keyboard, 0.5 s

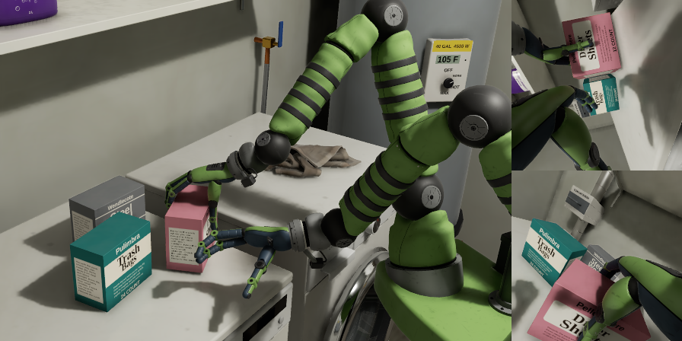R -111 744 1296, -29 96 4, -94 -29 15, 88, tips 15 -11 146, 23 92 144, 6 92 144. L -34 746 1076, -70 35 -62, 70 12 -71, 118, tips 15 27 141, 23 -110 144, 6 -110 144. Camera 1816, 2 43 90, 100 -4 0

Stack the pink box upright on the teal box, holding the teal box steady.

R> a7 r80 s37 e3 x16
